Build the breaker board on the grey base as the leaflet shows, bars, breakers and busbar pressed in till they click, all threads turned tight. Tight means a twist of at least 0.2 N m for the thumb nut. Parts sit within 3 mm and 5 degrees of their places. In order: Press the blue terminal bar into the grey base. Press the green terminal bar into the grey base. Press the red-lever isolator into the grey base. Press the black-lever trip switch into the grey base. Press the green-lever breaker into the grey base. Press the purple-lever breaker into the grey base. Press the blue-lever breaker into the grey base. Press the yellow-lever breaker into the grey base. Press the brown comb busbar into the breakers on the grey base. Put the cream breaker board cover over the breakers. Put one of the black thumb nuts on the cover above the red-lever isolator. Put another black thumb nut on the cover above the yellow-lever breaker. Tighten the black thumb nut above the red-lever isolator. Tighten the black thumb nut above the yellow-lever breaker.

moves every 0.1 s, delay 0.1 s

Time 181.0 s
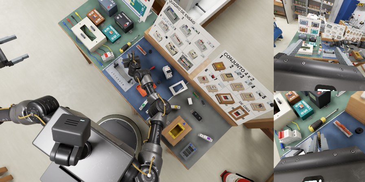C578 R483811381478567571595500530010e529752277 L361705350578529556558500419110e306731267

R484506480499474501500
R487511484499479500500
R492516489500486500500
R495517495500493500500
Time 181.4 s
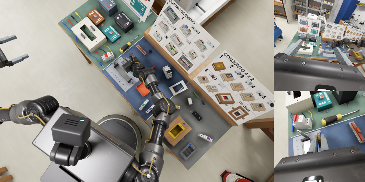C578 R476813373453567558578500563010e532749278 L361705350578529556558500419110e306731267

R498518498
R499515499
R501510499
hold
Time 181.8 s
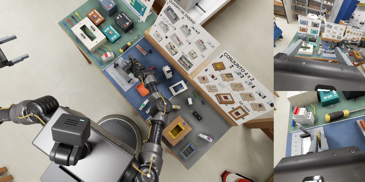C578 R475819372451567556575500566010e529751278 L361705350578529556558500419110e306731267

R500501500
hold
hold
hold
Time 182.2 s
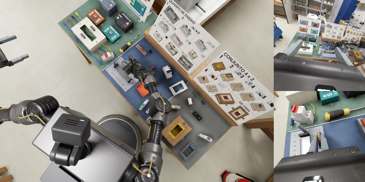C578 R475820372451567556575500566010e529751278 L361705350578529556558500419110e306731267

R499502500500499500500
R498504500
R498505500501499500500
R499505500
R501506500
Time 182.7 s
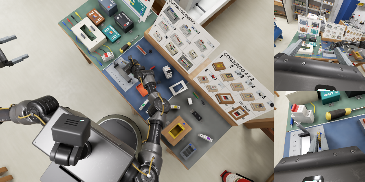C578 R475821372451567556575500567010e527751278 L361705350578529556558500419110e306731267

R501507500
R501509500
R500511500
R500512499
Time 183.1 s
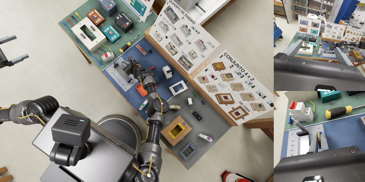C578 R475824372450566556575500567010e525752278 L361705350578529556558500419110e306731267

R500515499
hold
hold
R500509500497500499500
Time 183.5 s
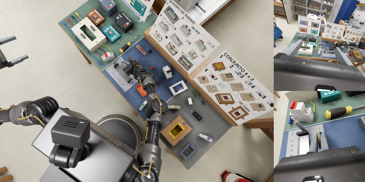C578 R475824372450565557575499567010e524753278 L361705349578529556558501419110e306731267

R500503500
R500499500
R500497500
R500496500
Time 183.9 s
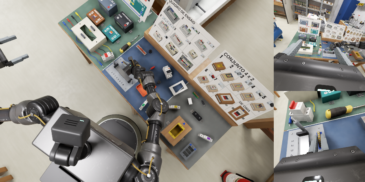C578 R475824372450566556575500567010e526752278 L361705350578529556558500419110e306731267

hold
hold
hold
R500496500500500500513
hold
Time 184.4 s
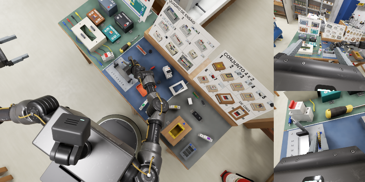C578 R475824372450567555575500567010e525752278 L361705350578529556558500419110e306731267

hold
R500496500501500500500
hold
hold
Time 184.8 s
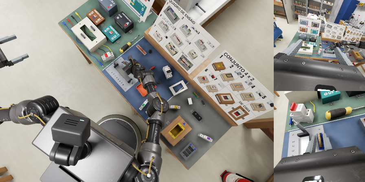C578 R475823372450567556575500567023e526751278 L361705350578529556558500419110e306731267

R501494499
R500480499
R505465498
R512456494499500499500
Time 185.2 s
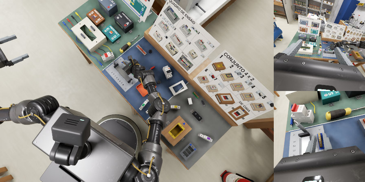C578 R475818372451567556575500567023e531749278 L361705350578529556558500419110e306731267

R524459488499501498500
R535470482498501496500
R545484477497501495500
R551492475497501495500
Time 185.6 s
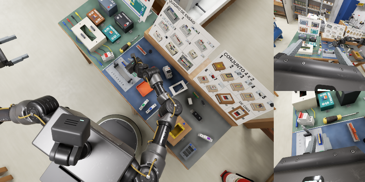C578 R483805368453569555575498566023e544745275 L361705350578529556558500419110e306731267

R554499473497501495500e540495475
R555501472497501494500e537495474
R556501472497501494500
R555501472497501494500
